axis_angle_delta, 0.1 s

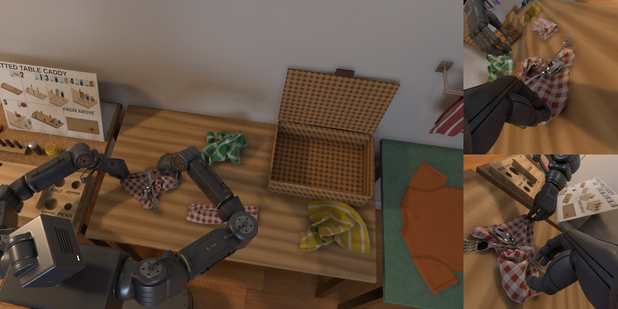R 498 -117 102, -1 0 -100, 26 97 0, 26, tips 13 20 104, 18 58 105, 3 59 105, -11 58 102, -24 60 91. L 476 73 37, 0 0 -100, -18 98 0, 0, tips 12 -36 105, 18 -44 106, 3 -43 106, -10 -38 102, -23 -40 92. Base. Camera -51 -435 1420, 45 6 -89, 15 -99 1

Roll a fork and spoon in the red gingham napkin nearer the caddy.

right position: 0.8 0.5 -0.6; rotation: 0.14 -0.10 -0.99 4.1; gripper: 1.8; thumb: 0.0 0.4 0.0; index: 0.0 -0.4 0.0; middle: 0.0 -0.5 0.0; ring: 0.0 -0.4 0.0; little: 0.0 -0.4 0.0
left position: 0.0 0.0 0.0; thumb: 0.6 -3.6 -2.1; index: -0.3 2.2 -1.1; middle: 0.1 1.2 -0.6; ring: 0.0 -0.1 0.0; little: 0.0 0.0 0.0
base: 0.0 0.0 0.0
